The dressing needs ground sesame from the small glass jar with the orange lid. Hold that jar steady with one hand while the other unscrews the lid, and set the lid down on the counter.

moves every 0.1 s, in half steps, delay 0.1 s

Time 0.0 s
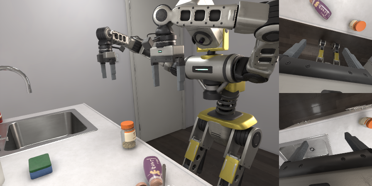C512 R459529490500600500552500415110e495488551 L520531403500600500448500585110e587488378

hold
R506508493497506493500 L494502505500502500500
R512520482494518483500 L482506513500506500500
R517534468491530471500 L468510521500510500500
R522542457487538462500 L459514527500512500500
R524546450485544456500 L457516530500512500500
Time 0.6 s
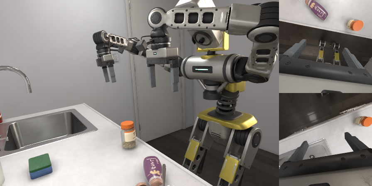C512 R461534485515599494537489408110e493490549 L515532406500600500452500588110e583489380

R525548449484544455500 L455518531500514500500
R525548449484544455500 L457520530498514501500
R524544450485544456500e485538500 L457520530498514501500
R523542448485544456500e488536503 L457520530500514500500
R520542447485546456500 L457522530500514500491
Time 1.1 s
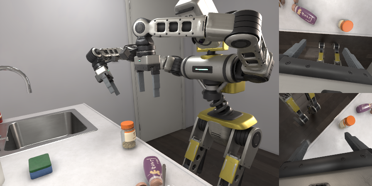C512 R468547471546583468488470405110e487500546 L503537415500600500464500593110e571491387

R518544448484546455500 L457524530501514502500
R518542448482544455500 L458524530501512502493
R518540448483544457500 L460526529500512500500
R518540446485544456500 L460528529500514500493
R516540447485544456500 L461532526500514500500
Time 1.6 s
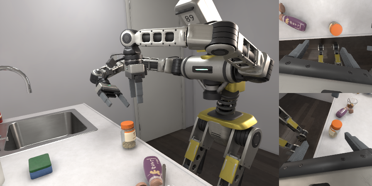C512 R473558457554554436439473425110e485513549 L492544422501600500476500597087e560495396

R514540448485544456500 L463534525500514500495
R512536453485542461500e499550513 L466534522501512502500
R509532461486536465500e501540508 L473532519499510503500
R508526468490528472500e502538505 L482526513498508501500e485512520
R505520478494520481500 L486520508500508500500e489506516
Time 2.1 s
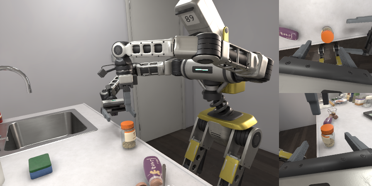C512 R476568445541526413410495456110e485526552 L483553428500600500487500599082e552501404

R503510488495514489500 L492512506
R502504495 L499506503500502500497
L500500500
hold
hold
hold
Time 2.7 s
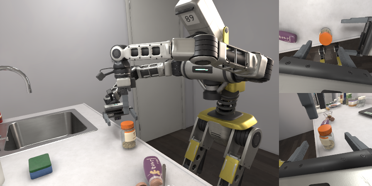C512 R477570442535521409407500464110e485531553 L482555429500600500490500599079e550502406

R505510487 L500506500
R511522471 L498514501
R517532455 L499522498
R520534447 L500526500
R521530449 L500526500
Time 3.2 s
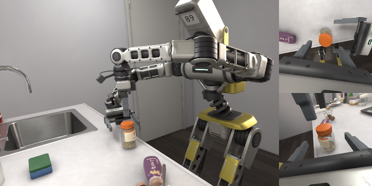C512 R479575435536521409407500463110e484534548 L482558429500600500490500599079e550504406

R517524455500500500490 L500526500
R513518466 L500526500
R509512476500500500474 L500526500
R506506489 L500524500
R501502497500500500460 L500524500
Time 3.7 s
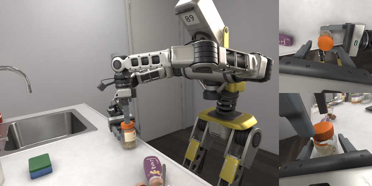C512 R483580425536521409407500463074e484540539 L482565429500600500490500599079e549507405

R500500500500500500460 L500524500
R500498500500500500490 L500520500
R500498500500500500490 L500514500
R500498500500500500490 L500510500
hold
